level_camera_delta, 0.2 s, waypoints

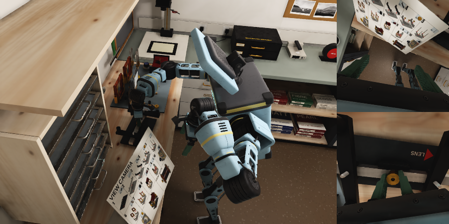R -143 1094 1084, 0 100 0, 12 0 -99, 27. L 94 822 704, -26 97 -1, -4 0 100, 110. Base. Camera 1175, 2 68 73, 100 -3 0

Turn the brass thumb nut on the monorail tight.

R499500501500555500493 L500500500 B500500500
